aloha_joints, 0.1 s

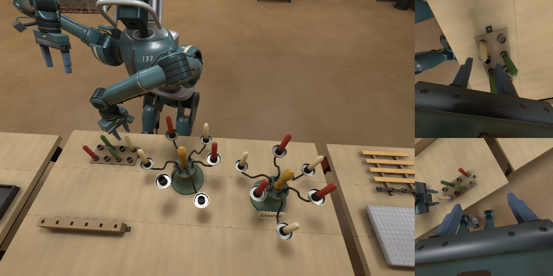R joints 154 55 -102 124 -60 95 68, 328 -200 384, 42 0 -91, 0 -100 0, 85. L joints 128 17 -123 108 -58 62 152, 393 46 157, 1 -1 -100, 98 -18 1, 42. Torso joints 339. Base. Camera 705 567 846, -52 -20 -83, -38 93 1
[2.240, 0.290, -2.155, 1.889, -1.011, 1.087, 2.657, 0.38, 2.690, 0.957, -1.779, 2.164, -1.052, 1.650, 1.192, 0.78, 0.339, 0.000, 0.000, 0.000]

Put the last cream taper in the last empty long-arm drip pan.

[2.239, 0.289, -2.156, 1.890, -1.013, 1.084, 2.658, 0.38, 2.690, 0.957, -1.779, 2.164, -1.052, 1.650, 1.191, 0.78, 0.339, 0.000, 0.000, 0.000]
